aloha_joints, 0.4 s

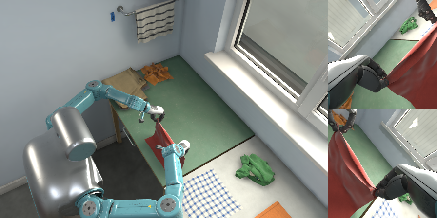R joints 119 40 -110 105 64 -52 61, 597 -134 969, 10 3 -99, 95 29 10, 0, tips 14 35 125, 21 48 125, 4 51 126. L joints 91 36 -74 105 50 -77 55, 597 118 970, 10 -2 -99, -97 20 -10, 0, tips 16 -39 123, 21 -54 125, 4 -55 124. Torso joints 238. Base. Camera 111 -658 2218, 35 52 -78, 85 -52 3
[1.586, 0.633, -1.286, 1.825, 0.870, -1.338, 0.964, 0.00, 0.016, -0.039, 0.123, 0.021, -0.054, 0.125, 0.004, -0.055, 0.124, 2.072, 0.692, -1.922, 1.830, 1.112, -0.903, 1.068, 0.00, 0.014, 0.035, 0.125, 0.021, 0.048, 0.125, 0.004, 0.051, 0.126, 0.238, 0.000, 0.000, 0.000]

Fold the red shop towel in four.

[1.581, 0.632, -1.288, 1.821, 0.863, -1.332, 0.963, 0.00, 0.016, -0.044, 0.121, 0.021, -0.049, 0.123, 0.004, -0.054, 0.124, 2.066, 0.690, -1.923, 1.826, 1.105, -0.900, 1.070, 0.00, 0.016, 0.049, 0.121, 0.020, 0.041, 0.123, 0.005, 0.046, 0.123, 0.238, 0.000, 0.000, 0.000]
